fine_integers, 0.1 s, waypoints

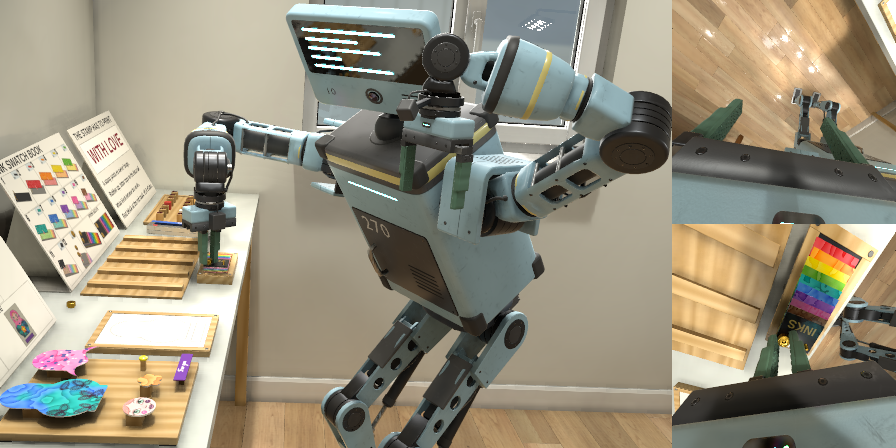R 440 -238 854, 0 1 -100, -100 -9 -1, 16. L 327 338 1135, 0 0 -100, 0 -100 0, 110. Base. Camera 1059 1113 1378, -56 -78 -28, -82 56 7
43963,-23799,85412,-23102,21185,1,1576,32669,33829,113512,31397,0,4,11000,0,0,0

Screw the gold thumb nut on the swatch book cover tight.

43957,-23808,85433,-28986,11953,46,2175,32690,33836,113462,31395,1,2,11000,-18,6,3
